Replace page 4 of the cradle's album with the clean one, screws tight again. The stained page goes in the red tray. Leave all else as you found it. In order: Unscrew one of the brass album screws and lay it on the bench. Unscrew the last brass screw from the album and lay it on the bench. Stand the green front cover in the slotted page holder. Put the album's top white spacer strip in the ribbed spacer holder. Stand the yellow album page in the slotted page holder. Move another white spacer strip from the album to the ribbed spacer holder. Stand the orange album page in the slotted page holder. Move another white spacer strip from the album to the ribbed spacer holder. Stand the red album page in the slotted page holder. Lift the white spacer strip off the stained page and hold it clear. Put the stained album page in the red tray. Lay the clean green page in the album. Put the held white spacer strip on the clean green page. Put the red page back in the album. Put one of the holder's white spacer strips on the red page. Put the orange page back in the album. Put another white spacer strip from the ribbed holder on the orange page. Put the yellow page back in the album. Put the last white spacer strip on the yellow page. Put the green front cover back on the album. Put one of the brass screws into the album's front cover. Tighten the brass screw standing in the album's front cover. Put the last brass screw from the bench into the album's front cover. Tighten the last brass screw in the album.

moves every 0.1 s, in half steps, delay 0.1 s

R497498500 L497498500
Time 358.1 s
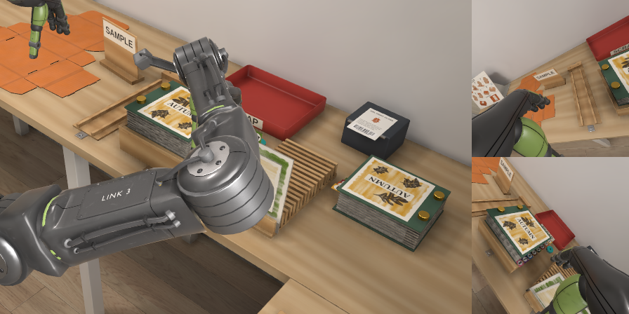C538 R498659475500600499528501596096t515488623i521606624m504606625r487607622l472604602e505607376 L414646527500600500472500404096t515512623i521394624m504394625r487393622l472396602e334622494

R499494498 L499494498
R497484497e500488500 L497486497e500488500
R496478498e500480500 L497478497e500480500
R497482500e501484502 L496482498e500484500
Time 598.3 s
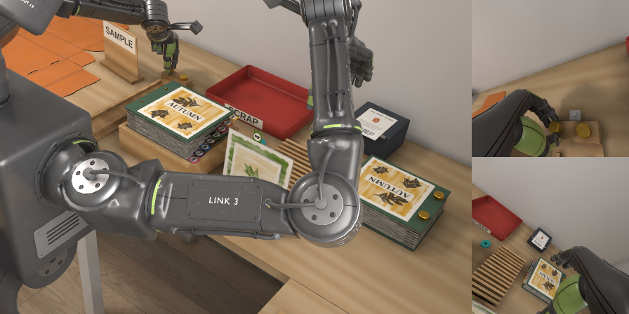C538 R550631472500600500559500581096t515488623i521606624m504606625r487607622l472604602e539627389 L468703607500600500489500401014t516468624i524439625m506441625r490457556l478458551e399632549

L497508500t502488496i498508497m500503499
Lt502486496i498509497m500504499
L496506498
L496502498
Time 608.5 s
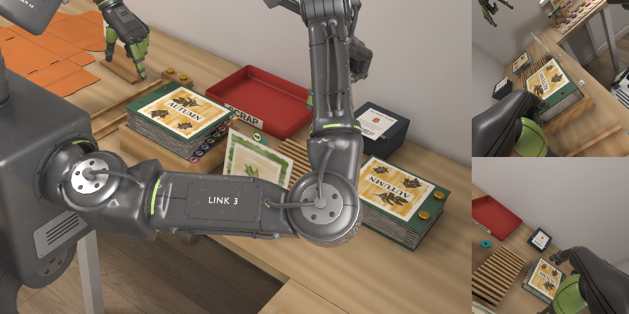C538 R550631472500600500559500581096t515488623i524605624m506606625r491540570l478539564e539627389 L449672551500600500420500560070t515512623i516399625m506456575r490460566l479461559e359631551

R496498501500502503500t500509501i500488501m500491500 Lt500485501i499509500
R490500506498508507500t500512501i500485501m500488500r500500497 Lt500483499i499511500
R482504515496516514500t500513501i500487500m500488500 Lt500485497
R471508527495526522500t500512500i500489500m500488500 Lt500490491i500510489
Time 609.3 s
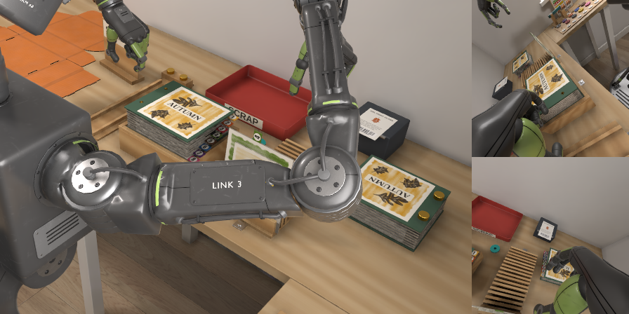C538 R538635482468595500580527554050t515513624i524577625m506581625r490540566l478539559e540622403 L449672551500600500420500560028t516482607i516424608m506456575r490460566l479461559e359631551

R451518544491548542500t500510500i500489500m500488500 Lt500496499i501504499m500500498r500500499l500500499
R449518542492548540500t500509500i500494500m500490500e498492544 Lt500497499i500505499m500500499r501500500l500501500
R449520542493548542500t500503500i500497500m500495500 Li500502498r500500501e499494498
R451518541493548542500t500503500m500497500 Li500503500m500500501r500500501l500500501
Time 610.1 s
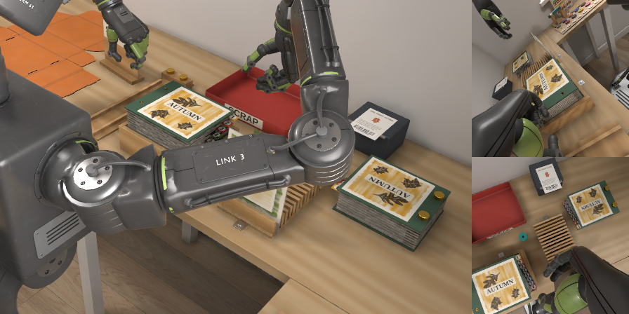C538 R516644501427563527564577494023t515527624i523565625m506566625r490540566l479539559e540624418 L449672551500600500420500560019t516476606i517430608m506456574r490460566l478461560e359630550

R474548519495528522500l500500501 Lt500499500i500502500
R482558513497520518500i500501500 Lt500496499i500504499m500500497r500500498l501500498
R486564509499516514500 Lt500499500i500499500m500501500r500500501l501500500
R488566507497514513500r501500500e505526491 Lt500501500i500499500m500500501r500500501
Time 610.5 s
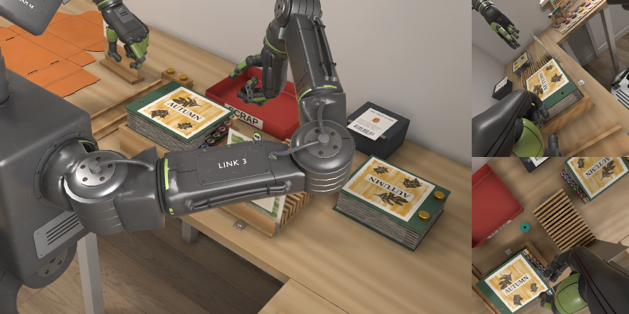C538 R512654505425554537552584483024t515527624i524566625m506566625r489540566l479539560e542631418 L449672551500600500420500560016t517475606i517432607m506456573r490460565l479461559e359630550

R488562507498512510500 Ll500500501
R490556506498512510500
R491548505499510508500
R493534504500508506500
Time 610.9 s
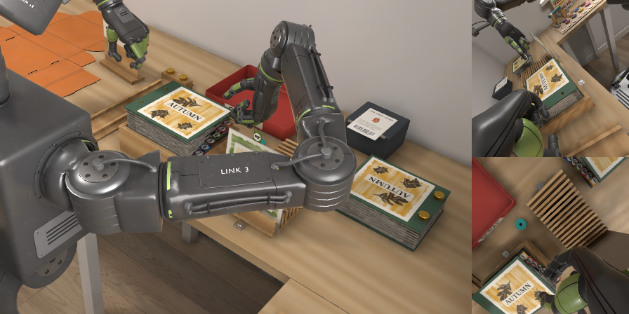C538 R510667507424549543543587477024t515527624i524566625m506566625r490540566l479539560e542636416 L449672551500600500420500560018t517476606i517431607m506456575r490460566l479461560e359630550

R496520501500504503500
hold
R499500498
R499498498500500500500
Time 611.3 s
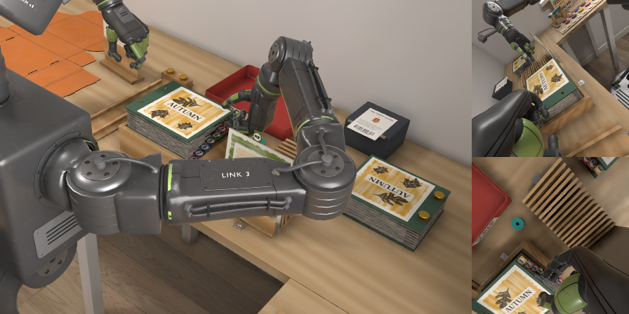C538 R509672508424547545540588476024t515527624i524566625m506566625r490540566l479539560e542638416 L449672551500600500420500560018t517476606i517431607m506456575r490460566l479461560e359630550

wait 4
L500498497
hold
hold
hold
R496504501
R490514503500502500500
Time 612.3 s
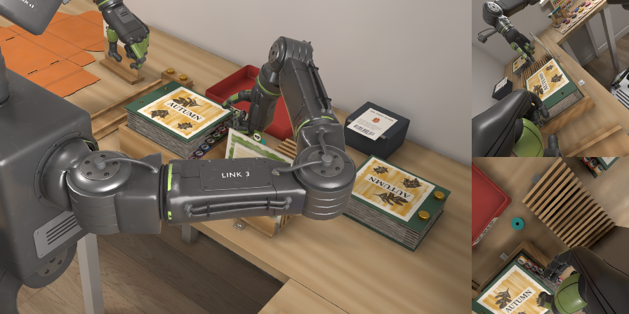C538 R509672508424547545540588476024t515527624i524566625m506566625r490540566l479539560e542638416 L449672551500600500420500560018t517476606i517431607m506456575r490460566l479461560e359630550

R481526508
R475532511500502500500
R473532512
R476524512500502500500
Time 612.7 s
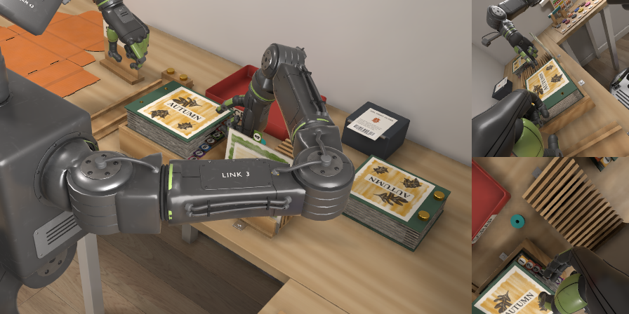C538 R504678510425547546540588475024t515527624i524566625m506566625r490540566l479539560e542640418 L449672551500600500420500560018t517476606i517431607m506456575r490460566l479461560e359630550

R479514510
R482504510
R488500507
R490498506
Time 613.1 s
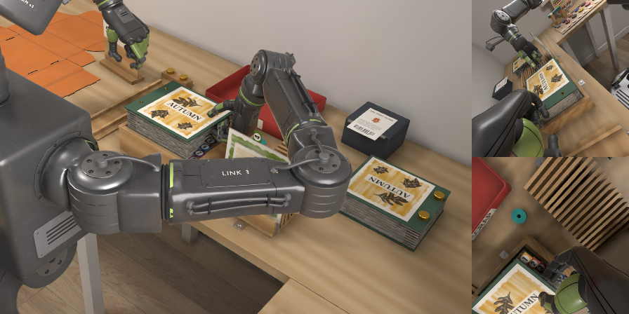C538 R501681512425547547540588475024t515527624i524566625m506566625r490540566l479539560e542641421 L449672551500600500420500560018t517476606i517431607m506456575r490460566l479461560e359630550

R493498504
R494498502
hold
hold
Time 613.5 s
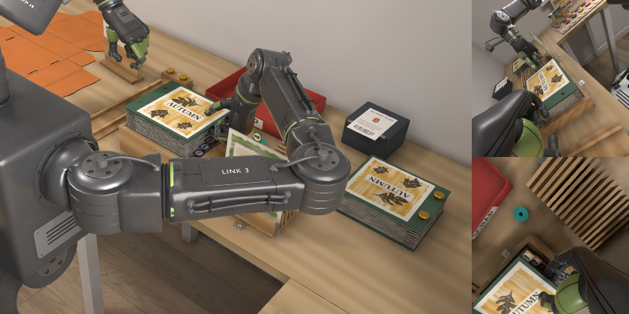C538 R500681513425547547540588475024t515527624i524566625m506566625r490540566l479539560e542641422 L449672551500600500420500560018t517476606i517431607m506456575r490460566l479461560e359630550

hold
R499498496
R503496495
R503492495
R502490496
R500488497501500502500
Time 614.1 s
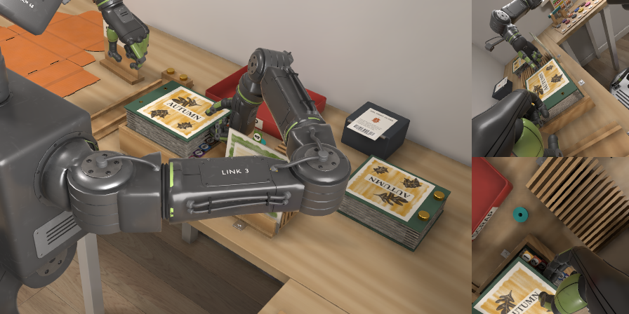C538 R501680512425547547540588475024t515527624i524567625m506566625r490540566l479539560e542641421 L449672551500600500420500560018t517476606i517431607m506456575r490460566l479461560e359630550

R499488498503500503500
R500488497505500506500
R500488497506500510500
R500490500507500512500
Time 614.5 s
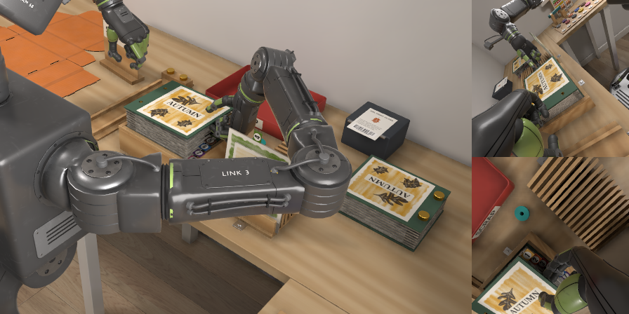C538 R501677512423542548535591478024t515527624i524567625m506566625r490540566l479539560e542641420 L449672551500600500420500560018t517476606i517431607m506456575r490460566l479461560e359630550

R498492501507500512500
R496492501506500510500e502504490
R494492502506500508500e500500494
R491492502504500505500
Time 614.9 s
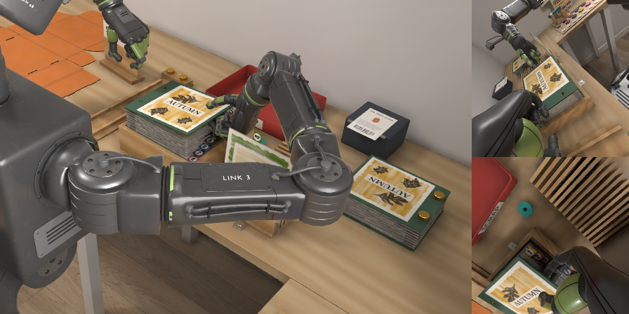C538 R500676513420534550528594482024t515527624i524567625m506566626r490540566l479539560e542643418 L449672551500600500420500560018t517476606i517431607m506456575r490460566l479461560e359630550

R491494502
R494496502
hold
Rm501500500
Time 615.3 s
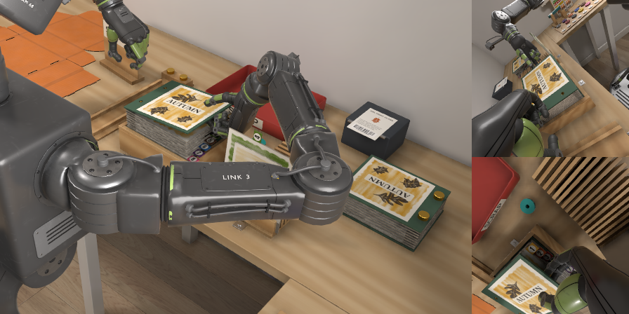C538 R499675514420533550528595483024t515527624i524567625m506566626r490540566l479539560e542643418 L449672551500600500420500560018t517476606i517431607m506456575r490460566l479461560e359630550

L499498498
R497498500
R496496501500502500500
R491494502499502498500m499500500
R487492506497502497500
R481490508499504496500
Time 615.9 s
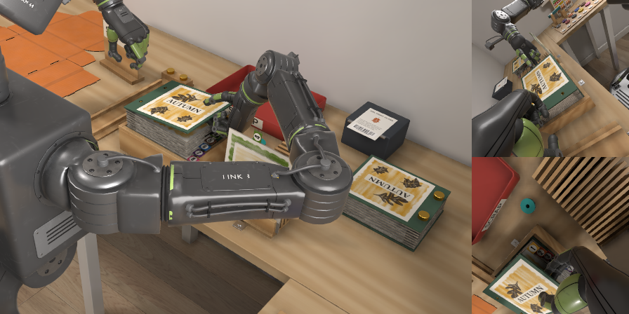C538 R498675514420534551528594482024t515527624i524567625m506567626r490540566l479539560e542642420 L449672551500600500420500560018t517476606i517431607m506456575r490460566l479461560e359630550

R484490509499504496500
R488494505
R496496501
R499496498500502500500
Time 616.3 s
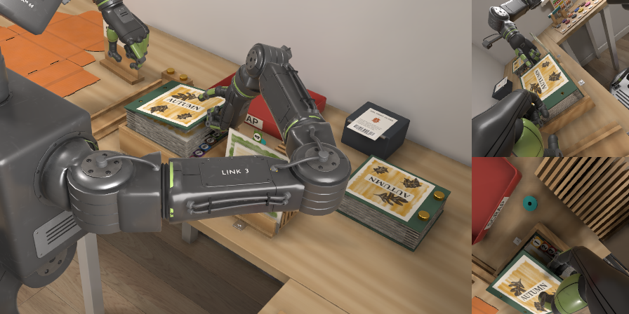C538 R495674516422536552530593480024t515527624i524567625m506567626r490540566l479539560e542641422 L449672551500600500420500560018t517476606i517431607m506456575r490460566l479461560e359630550

hold
R499498498500500500500
Rt500505500i500495500m500494500
R499502498504500505500
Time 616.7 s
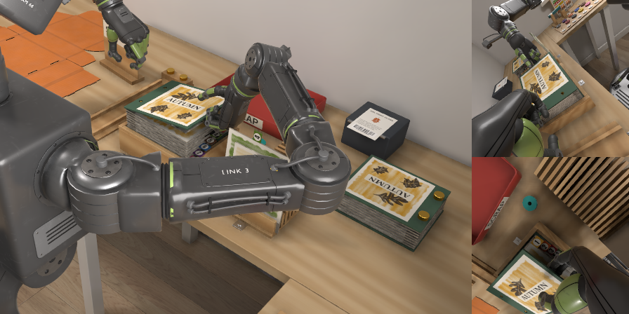C538 R495673516423535552529593480020t515530624i524565626m506564626r490540566l479539560e542641422 L449672551500600500420500560018t517476606i517431607m506456575r490460566l479461560e359630550

R500504497506500508500t500505500i500495500m500494500
R500506497509500514500t500504500i500495500m500494499
R500506497511500517500t500504500i500495500m500494499
R500506497510500515500t500504500i500494500m500499500
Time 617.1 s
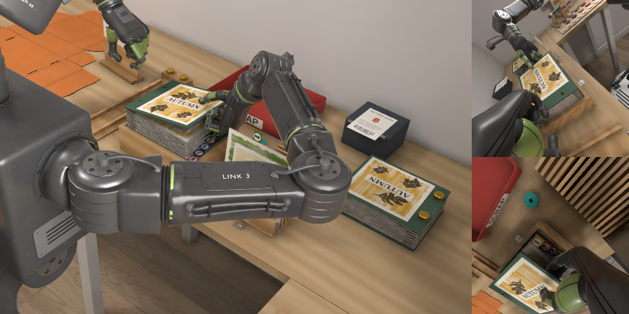C538 R495675516420525554521597486010t515534624i524559626m506558625r490540566l479539560e542645418 L449672551500600500420500560018t517476606i517431607m506456575r490460566l479461560e359630550

R500504497509500511500t500504500i500494500
R499500498505500506500t500504500i500494500
R499498498t500504500i500500499
R499496498504500505500t500502500i500499500m500499500
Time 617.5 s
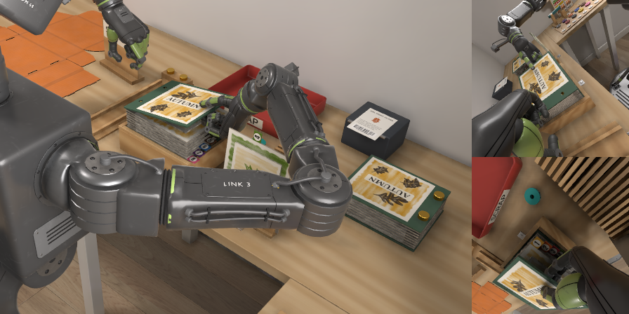C538 R495675516419519555515598490004t515538625i524555626m506559626r490540566l479539560e542647416 L449672551500600500420500560018t517476606i517431607m506456575r490460566l479461560e359630550

R499498498508500509500t500508497i499494498m500495498r500500499l500500499
R499498498507500512500t501514494i497488496m500492496r500500497l500500497
R500496500506500510500t502519491i496486494m500490495l501500497
R500492500506500508500i497488495r500500497
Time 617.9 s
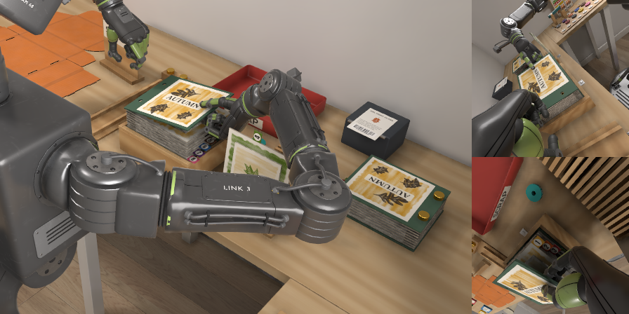C538 R495674516417509556508600495000t515540624i523553625m507555624r491540564l479539557e542649415 L449672551500600500420500560018t517476606i517431607m506456575r490460566l479461560e359630550

R499492498504500505500t503519492r500500497l501501498
R499490498l500500498
R499490498501500502500r500500497l500500498
R498488501r500500497l500500498
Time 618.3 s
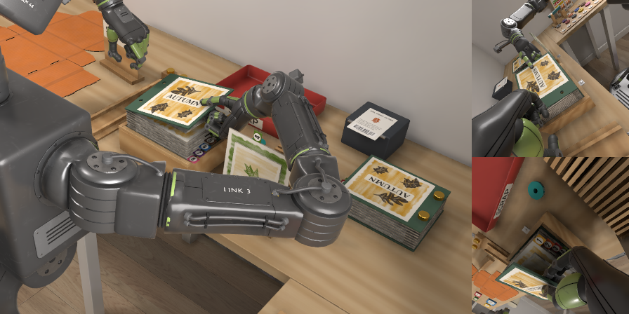C538 R495673516417507556506600496000t515540624i524553625m507555624r491540561l479539555e542650414 L449672551500600500420500560018t517476606i517431607m506456575r490460566l479461560e359630550

R497486500
R497484500r499501497l500501498
R497486500
R497486500
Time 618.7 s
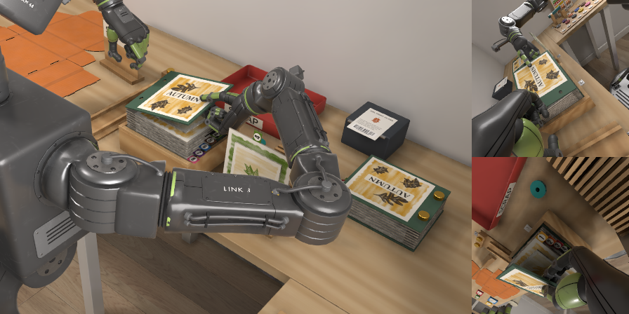C538 R495670517417507556506600496000t515540624i524553625m507555624r490540558l479540552e542649414 L449672551500600500420500560018t517476606i517431607m506456575r490460566l479461560e359630550

R497488500t504520492r500501499l500501499
R497492500
hold
R499496498r500501499l500501499
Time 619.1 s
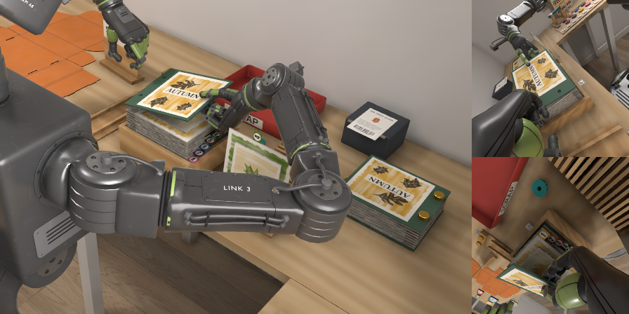C538 R495669517417507556506600496000t515540624i524553625m507555624r490541557l478541552e542649415 L449672551500600500420500560018t517476606i517431607m506456575r490460566l479461560e359630550

hold
R500494497 L500498497
R502484499502496496500r499502499 L508498491
R504468499502492490500 L518500485
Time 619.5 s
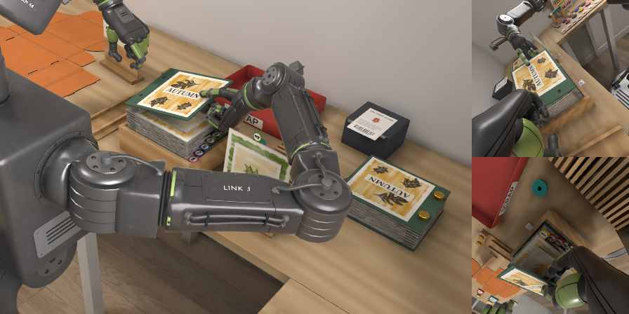C538 R495668517417508555507600496000t515540624i524553625m507555624r490542556l478542551e542648415 L450672550500600500420500560018t517476606i517431607m506456575r490460566l479461560e360630551

R511444501503486482500e501460523 L533502475
R520424502502482475500 L544504466
R532414504503476466500 L552508459
R546416505505470459500 L550514460e545494504
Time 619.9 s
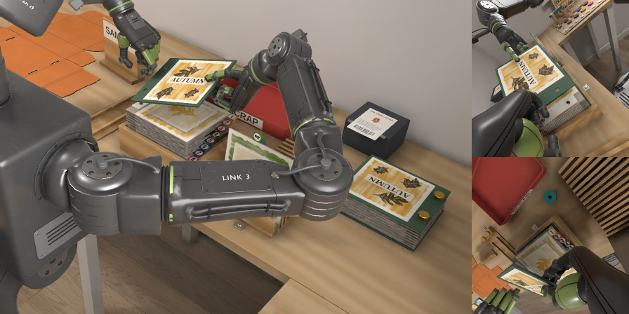C538 R500654517413523544525597500000t515540624i524553625m507555624r489543555l478542551e542638421 L459673544500600500420500560018t517476606i517431607m506456575r490460566l479461560e367630552

R560424510505466454500 L541518468e538494502
R571432511506464451500 L529516476
R576440509504464449500 L517514486
R579446510506464448500 L508510491
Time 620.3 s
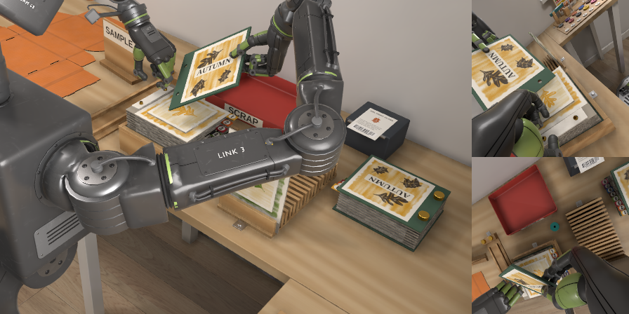C538 R515641519418552523555582514000t515540624i524553625m507555624r489543555l478542551e537625432 L466677539499600500420500560018t517476606i517431607m506456575r490460566l479461560e374630552

R576460509506464448500
R576474507506464448500
R576490504506464448500t505520491m499493497
R577502501506464448500
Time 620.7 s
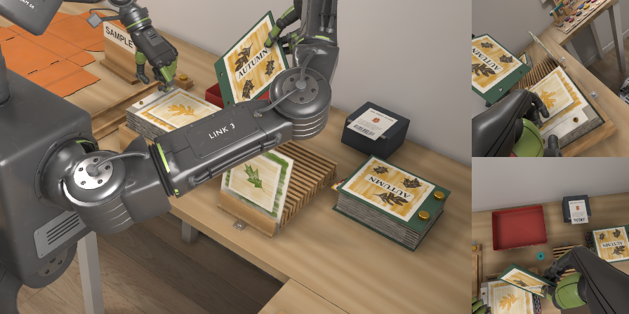C538 R533636520439579506575556535000t515540624i524553625m507555624r489543555l478542551e532617439 L466678538500600500420500560018t517476606i517431607m506456575r490460566l479461560e374630552

R575510499506464448500
R575514499508464447500e507496484
R568520497507466450500
R556526495505468454500 L499498498
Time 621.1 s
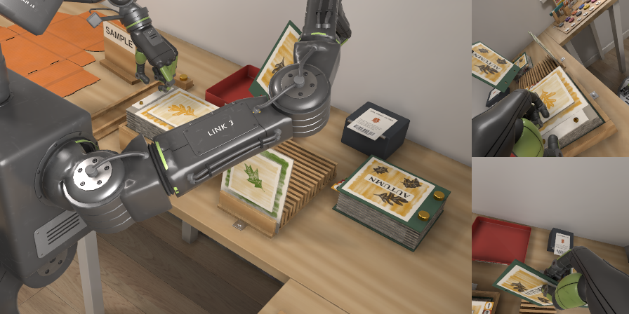C538 R550639520471596498578525558000t516540623i524553626m507555624r489543555l478542551e534616436 L466678538500600500420500560018t517476606i517431607m506456575r490460566l479461560e374630552

R539538493505472459500
R526546494504476465500
R515550493504480471500
R506548492502484477500
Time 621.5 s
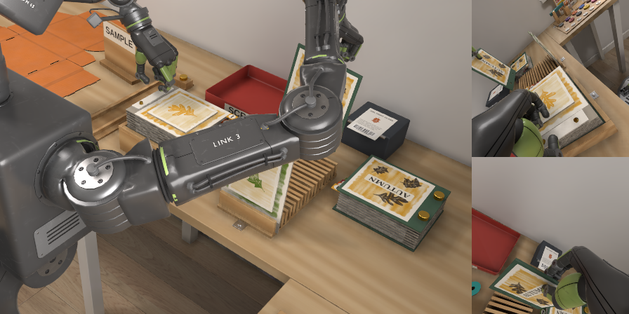C538 R558649519498600498569503573000t516541623i524553626m507556624r489543555l478542551e538622428 L466678538500600500420500560018t517476606i517431607m506456575r490460566l479461560e374630552

R500536494501490483500
R499522496501492489500
R497508497
hold
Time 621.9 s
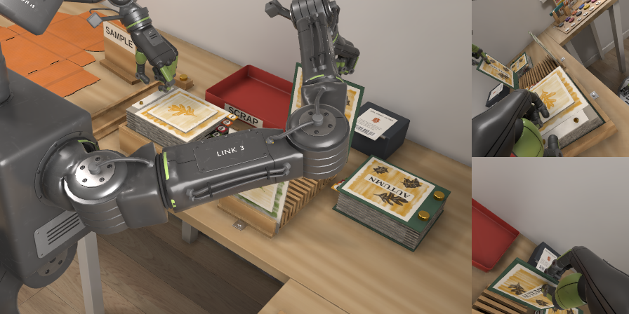C538 R558655518507600499564496577000t516541623i524553626m507556624r489543555l478542551e540625424 L466678538500600500420500560018t517476606i517431607m506456575r490460566l479461560e374630552

R497498500t504518493i496488495m499492496
hold
hold
R497502497500504497500 L499504498
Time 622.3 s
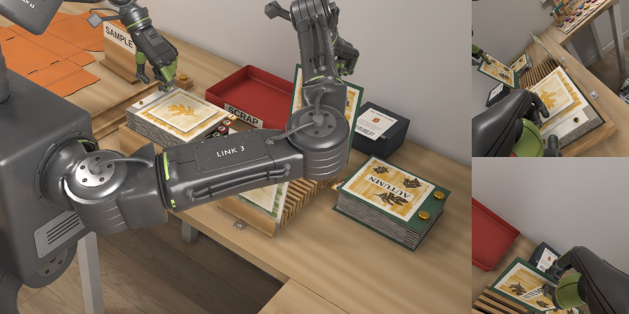C538 R558655518507600499564497577000t516541624i523554626m506555624r489543555l478542551e540626424 L466678538500600500420500560018t517476606i517431607m506456575r490460566l479461560e374630552

R496506495503506495500 L497510500
R495508497503506495500 L497518500500498500500
R495506497503506495500 L496524501
R496504498 L496524501
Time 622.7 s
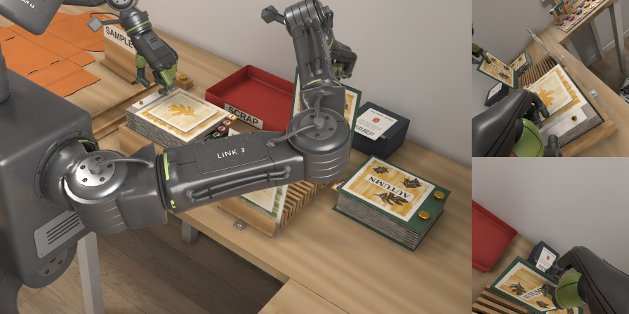C538 R558658518511599500567493574000t516541624i523554626m506555624r489543555l478542551e540626423 L466682538500600500419500559018t517476606i517431607m506456575r490460566l479461560e374632552

L497518500
L499512498
L499506498
L497502500
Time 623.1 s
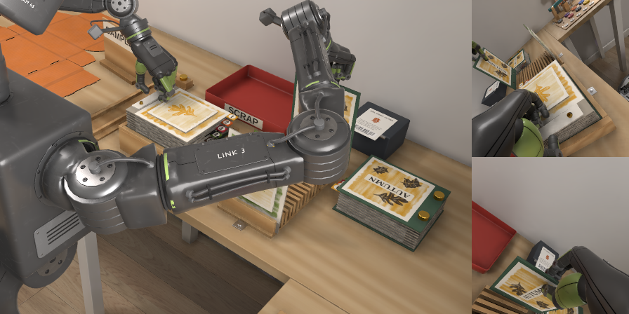C538 R558658518511599500567492574000t516541624i523554626m506555624r489543555l478542551e540627423 L466685538500600500419500559018t517476606i517431607m506456575r490460566l479461560e374633552

hold
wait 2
R496496498500498500500
R494496500500494500500
R494496500500494500500
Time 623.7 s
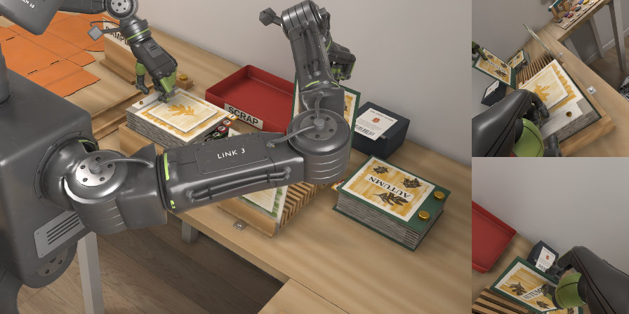C538 R557658518511599501566492575000t516541624i523554626m506555624r489543555l478542551e540627423 L466686539500600500419500559018t517476606i517431607m506456575r490460566l479461560e373633552

R494496500500494500500
L499498498
R497496500500498500500
hold
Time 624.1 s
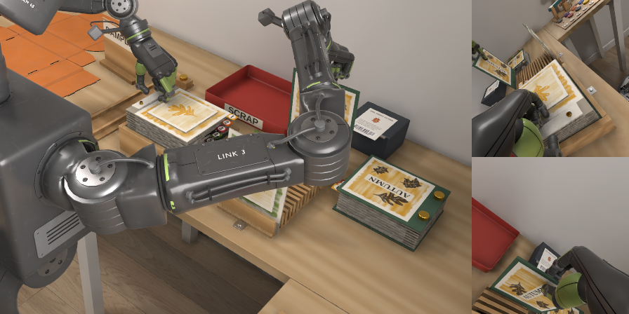C538 R557658518511599501564493577000t516541624i523554626m506555624r489543555l478542551e540627423 L466685539500600500419500559018t517476606i517431607m506456575r490460566l479461560e373633552

hold
hold
R497498500
R497500500500498503500
R499502498
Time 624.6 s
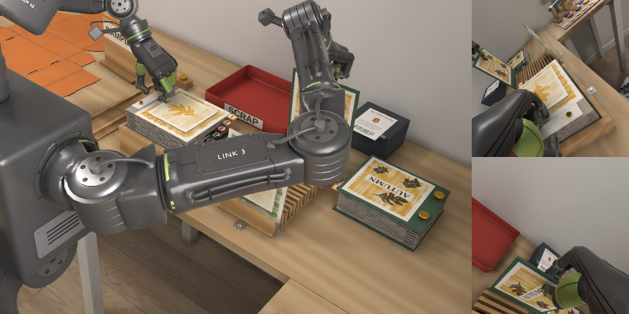C538 R557658518509600501563494577000t516541624i523554626m506555624r489543555l478542551e540627423 L466686539500600500419500559018t517476606i517431607m506456575r490460566l479461560e374633552

R499502498500500500500
R499504498e498494501
R497506500
R497504500
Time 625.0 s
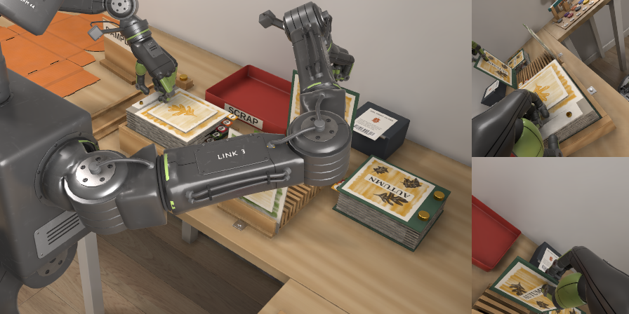C538 R557660518510600501563493577000t516541624i523554626m506555624r489543555l478542551e540626422 L466686539500600500419500559018t517476606i517431607m506456575r490460566l479461560e374634552

R499504498
hold
hold
hold
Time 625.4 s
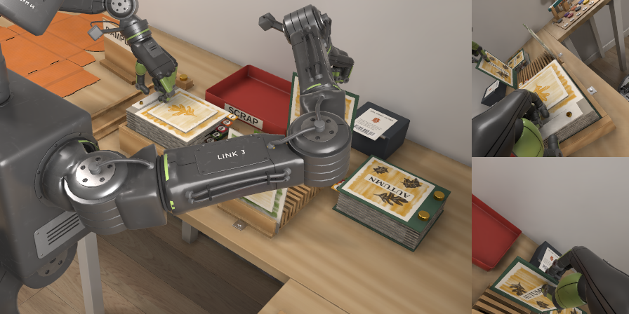C538 R557660518510600501563493577000t516541624i523554626m506555624r489543555l478542551e540627422 L466685539500600500419500559018t517476606i517431607m506456575r490460566l479461560e374634552

Rt503518493m499493497
hold
R496496498
hold
hold
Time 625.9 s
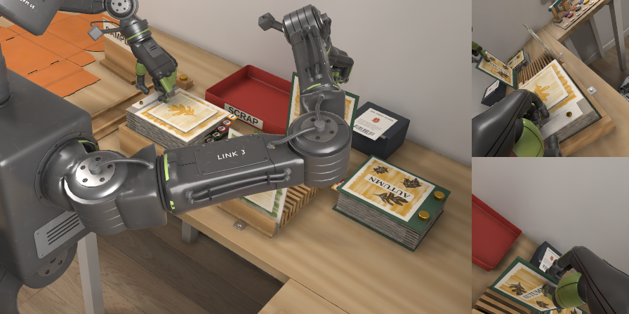C538 R557660518510600501563493577000t515541624i523554626m505555625r489543555l478542551e540627422 L466686539500600500419500559018t517476606i517431607m506456575r490460566l479461560e374634552

hold
R500500500 Lt501495500i501505500
R503506500500500503500 L497500500
R507514499498502504500
R510518499498502507500 Lt500498500i500505500
R508520501498500507500
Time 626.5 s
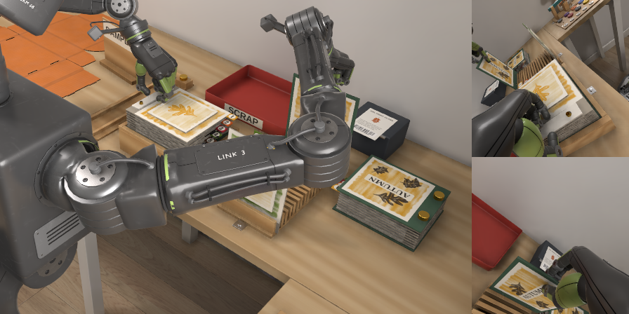C538 R558663518507600499564496577000t515541624i523554626m505555625r489543555l478542551e540628423 L466686539500600500419500559011t518471606i518436607m506456575r490460566l479461560e373634552

R508520501500500506500 Lt500498500i500505500
R506514500 Lt500497500i500505500
R503510500498500501500 Lt500500499i500501500
R500506500 Lt500498498i500503498m500500498r500500498l500500499
